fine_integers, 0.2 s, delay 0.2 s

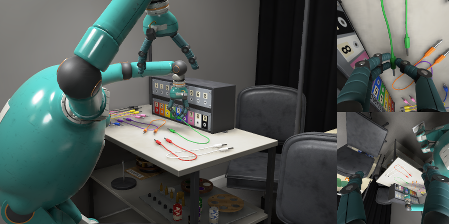R 280 -402 392, 25 25 -94, -83 55 -7, 126, tips 0 -75 146, 12 74 147, -12 74 147. L 552 267 75, 1 8 -100, -100 -1 -1, 7, tips 0 12 144, 12 -12 146, -12 -11 146. Base. Camera -17 -1315 490, 30 92 -23, 95 -31 0
28013,-40247,39223,-13341,24597,1435,12610,0,-7489,14558,1151,7364,14674,-1152,7364,14674,55242,26662,7488,-21914,21621,816,657,0,1242,14432,1151,-1182,14621,-1152,-1068,14631,0,0,0

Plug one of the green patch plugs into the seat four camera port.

28003,-40229,39228,-13341,24599,1426,12610,0,-7487,14559,1152,7360,14675,-1152,7360,14675,52699,32823,8854,-15131,26718,619,0,0,-859,13331,1151,617,13822,-1151,733,13832,-12,8,-1
